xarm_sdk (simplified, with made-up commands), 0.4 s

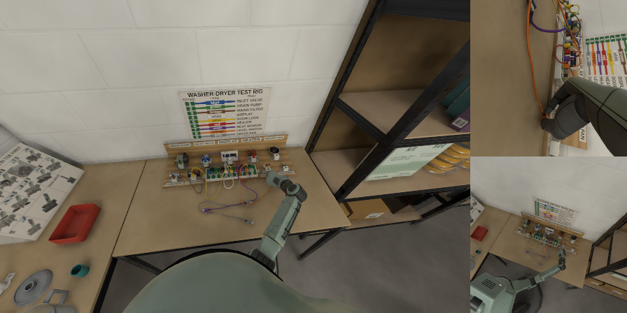R 576 -429 837, 48 -54 -69, 76 65 2, 0, tips 19 42 147, 22 71 149, 8 53 80, -13 49 71. Base. Head -17 46. Camera 107 -23 1627, 67 -20 -72, -29 -96 0
arm.set_servo_cartesian([576.2, -429.4, 837.1, 178.1, 46.0, 128.9])
arm.set_gripper_position(3)
arm.move_thumb(19.4, 42.4, 147.1)
arm.move_index(22.2, 71.2, 149.1)
arm.move_middle(7.9, 52.6, 79.5)
arm.move_ring(-13.3, 49.4, 70.7)
base.move(0.0, 0.0, 0.0)
head.move(-17.0, 45.8)

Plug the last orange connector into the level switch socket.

arm.set_servo_cartesian([569.2, -426.3, 862.2, 177.5, 45.6, 127.5])
arm.set_gripper_position(0)
arm.move_thumb(21.7, 61.2, 140.1)
arm.move_index(25.4, 50.3, 141.0)
arm.move_middle(7.9, 53.6, 76.5)
arm.move_ring(-13.3, 50.6, 67.7)
